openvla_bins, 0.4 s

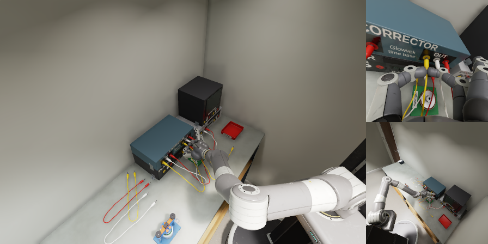R 31 149 1156, -53 -15 83, 64 -72 28, 0, tips 0 -13 159, 30 113 167, 0 9 161, -30 111 168. Base. Camera 1017, -1 -75 -67

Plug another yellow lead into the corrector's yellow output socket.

121 126 130 128 128 128 0 128 128 128 128 120 133 128 128 128 128 122 132 128 128 128
